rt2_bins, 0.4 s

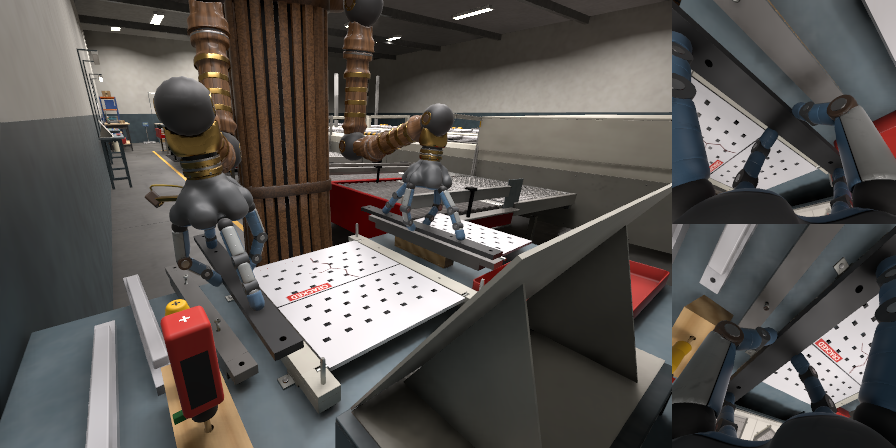R 602 -292 149, -1 12 -99, -18 98 12, 34, tips 0 -26 178, 135 0 166, 0 27 178, -134 0 166. L 470 228 121, 3 -13 -99, -18 97 -13, 34, tips 0 29 178, 135 0 166, 0 -25 178, -134 0 166. Base. Camera 1144 -321 420, -86 38 -33, 40 92 0

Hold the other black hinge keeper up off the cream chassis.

0 128 125 130 127 128 128 231 128 128 128 128 128 128 128 128 128 128 128 128 103 166 122 130 129 129 230 128 128 128 128 128 128 128 128 128 128 128 128 128 128 128
